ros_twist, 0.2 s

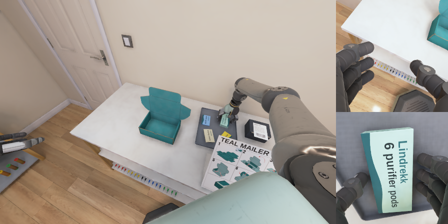R 529 -623 823, 1 3 -100, 72 69 3, 68, tips 0 -43 145, 23 42 147, 0 42 147, -23 42 147. L 497 348 1146, 63 -37 -68, -37 -92 16, 50, tips 0 35 145, 23 -33 147, 0 -33 147, -23 -33 147. Base. Head -20 47. Camera 129 -28 1527, 64 -23 -73, -34 -94 0

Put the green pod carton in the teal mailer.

right_twist: {linear: {x: 0.000, y: 0.003, z: -0.017}, angular: {x: 0.00, y: 0.00, z: 0.00}}
right_gripper: {position: 0.068}
right_thumb: {thumb_x: 0.000, thumb_y: 0.000, thumb_z: 0.000}
right_index: {index_x: 0.000, index_y: 0.000, index_z: 0.000}
right_middle: {middle_x: 0.000, middle_y: 0.000, middle_z: 0.000}
right_ring: {ring_x: 0.000, ring_y: 0.000, ring_z: 0.000}
left_twist: {linear: {x: -0.001, y: 0.002, z: 0.000}, angular: {x: 0.00, y: 0.00, z: 0.00}}
left_gripper: {position: 0.050}
left_thumb: {thumb_x: 0.000, thumb_y: 0.000, thumb_z: 0.000}
left_index: {index_x: 0.000, index_y: 0.000, index_z: 0.000}
left_middle: {middle_x: 0.000, middle_y: 0.000, middle_z: 0.000}
left_ring: {ring_x: 0.000, ring_y: 0.000, ring_z: 0.000}
cmd_vel: {linear: {x: 0.000, y: 0.000}, angular: {z: 0.00}}
head: {pan: 0.00, tilt: 0.00}
